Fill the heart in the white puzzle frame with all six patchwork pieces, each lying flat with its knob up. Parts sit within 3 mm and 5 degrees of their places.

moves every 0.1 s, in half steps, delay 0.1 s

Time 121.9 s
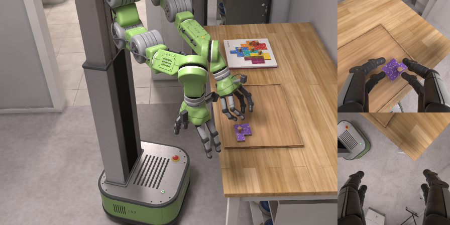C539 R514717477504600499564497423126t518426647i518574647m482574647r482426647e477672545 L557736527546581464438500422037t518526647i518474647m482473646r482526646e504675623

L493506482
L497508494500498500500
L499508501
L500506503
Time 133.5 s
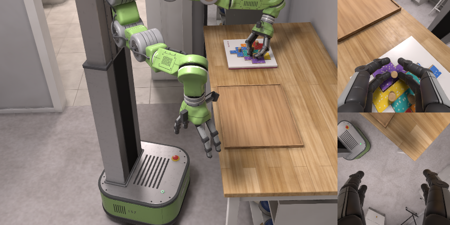C539 R514717477504600499564497423126t518426647i518574647m482574647r482426647e476671545 L590747649461579453423499563017t518517647i518484647m482485647r482518647e538682679

Lr500508500
hold
Lm500496500
Lm500497500
L499486501
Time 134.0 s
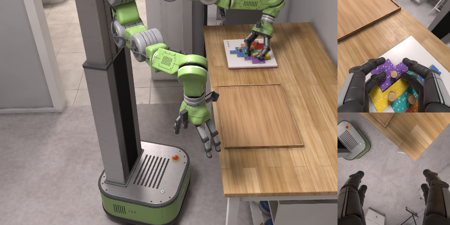C539 R514717477504600499564497423126t518426647i518574647m482574647r482426647e476671545 L590747649461579453423499563037t518527647i518474647m482475646r482526647e538682679

L499460501m500497501
L501440513500496500500m500500501
L504430533500488500500m500501500
L505430557500480500500e487472527
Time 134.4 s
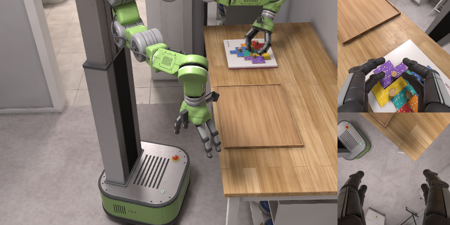C539 R514717477504600499564497423126t518426647i518574647m482574647r482426647e476671545 L590740650462580453422499562037t518527647i518473647m482472647r482527647e537678679

L507436579500472500500e483482537
Re501500499 L507446593500466500500e482482542
L504454596503464500500
L496462593503466500500
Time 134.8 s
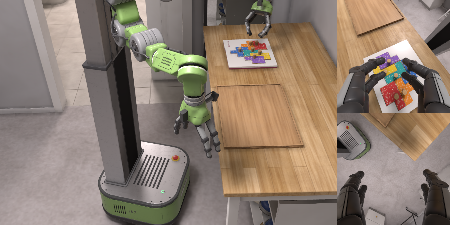C539 R514717477504600499564497423126t518426647i518574647m482574647r482426647e476670545 L592726665473580447411500545037t518527647i518473647m482473647r482527647e533673687

L489470592503466500500
L480480592503466500500
L475488592503466500500e464510529
L472494583500468500500e467516526
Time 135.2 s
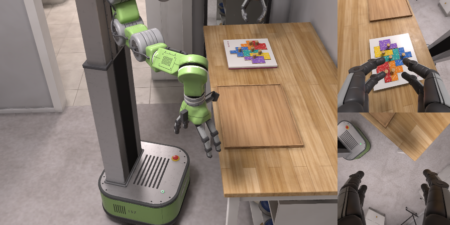C539 R514717477504600499564497423126t518426647i518574647m482574647r482426647e476671545 L591720688490581443401500517037t518527647i518473647m482473647r482527647e524670696

L475498569500474500500e474510519
Re501498499 L481498552501480501500e481506512
L485500537501486501500
L490500521503492500500
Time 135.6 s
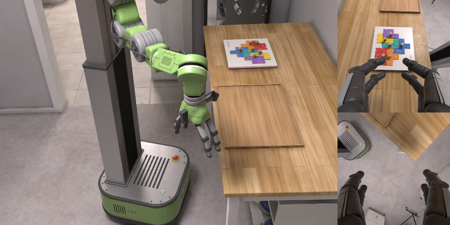C539 R514717478504600499564497423126t518426647i518574647m482574647r482426647e477671545 L587719701500582442400500499037t518527647i518473647m482473647r482527647e519672699

L494500508
L497498503500500500500
hold
hold
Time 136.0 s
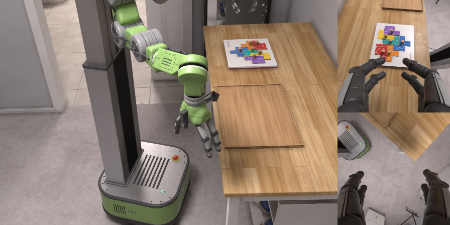C539 R514717477504600499564497423126t518426647i518574647m482574647r482426647e477671545 L586719703503582443400500496037t518527647i518473647m482473647r482527647e518672700

hold
hold
hold
hold
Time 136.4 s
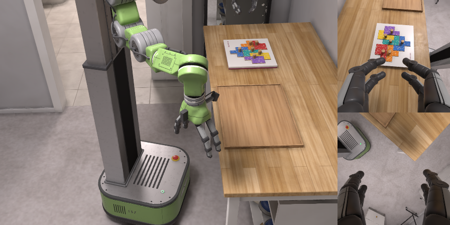C539 R514717478504600499564497423126t518426647i518574647m482574647r482426647e477671545 L586719704502582443400500496037t518527647i518473647m482473647r482527647e518672700

hold
hold
hold
hold
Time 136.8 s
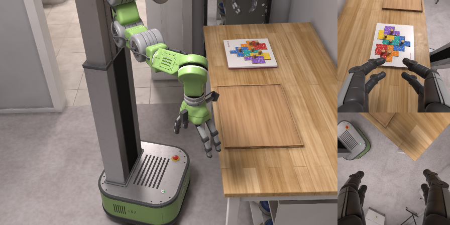C539 R514717477504600499564497423126t518426647i518574647m482574647r482426647e477671545 L586719703502582443400500496037t518527647i518473647m482473647r482527647e518672700

done
